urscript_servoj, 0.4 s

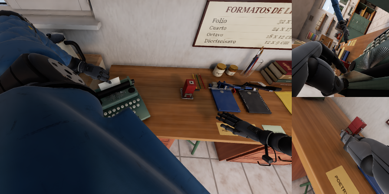R joints 79 7 -148 43 -151 -39 -117, 562 -63 856, 4 19 -98, 18 96 19, 28, tips 58 103 74, 33 142 97, 6 153 102, -22 144 97. L joints 27 94 -95 69 26 79 5, 244 586 965, 56 -25 -79, -25 86 -45, 4, tips 17 -31 123, 24 -58 125, 6 -44 67, -13 -42 60. Torso joints 480. Camera 78 58 1476, 40 45 -80, 75 -66 0
servoj([1.3794, 0.1174, -2.5759, 0.7422, -2.6304, -0.6855, -2.0384]) # right
rq_move(180) # right
set_thumb([0.058, 0.103, 0.074]) # right
set_index([0.033, 0.142, 0.097]) # right
set_middle([0.006, 0.153, 0.102]) # right
set_ring([-0.022, 0.144, 0.097]) # right
servoj([0.4794, 1.6488, -1.6592, 1.2025, 0.4540, 1.3839, 0.0891]) # left
rq_move(245) # left
set_thumb([0.017, -0.031, 0.123]) # left
set_index([0.024, -0.058, 0.125]) # left
set_middle([0.006, -0.044, 0.067]) # left
set_ring([-0.013, -0.042, 0.060]) # left
set_torso([0.480])

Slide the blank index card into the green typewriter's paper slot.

servoj([1.3797, 0.1179, -2.5757, 0.7431, -2.6303, -0.6852, -2.0389]) # right
rq_move(181) # right
set_thumb([0.057, 0.103, 0.074]) # right
servoj([0.4796, 1.6731, -1.6553, 1.2264, 0.4500, 1.3827, 0.0921]) # left
rq_move(230) # left
set_thumb([0.017, -0.028, 0.123]) # left
set_index([0.025, -0.064, 0.125]) # left
set_middle([0.006, -0.044, 0.074]) # left
set_ring([-0.013, -0.040, 0.067]) # left
